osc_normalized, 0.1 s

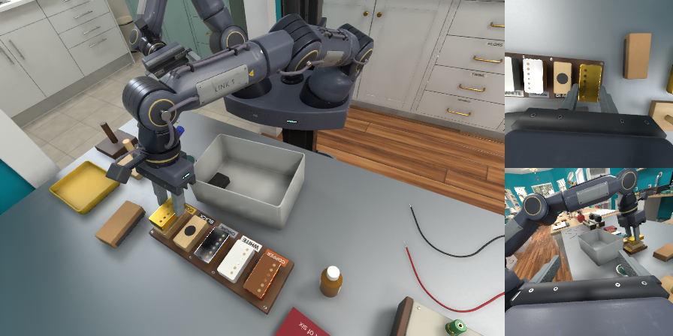R 383 -167 177, 48 86 -15, 86 -50 -10, 110. L 685 -47 70, 22 -10 -97, -19 -98 6, 37. Camera 889 276 502, -59 -34 -74, -38 92 -12

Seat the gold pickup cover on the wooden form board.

[0.000, 0.000, 0.000, 0.000, 0.000, 0.000, -1.00, -0.002, -0.001, -0.010, 0.000, 0.000, 0.000, 0.49]
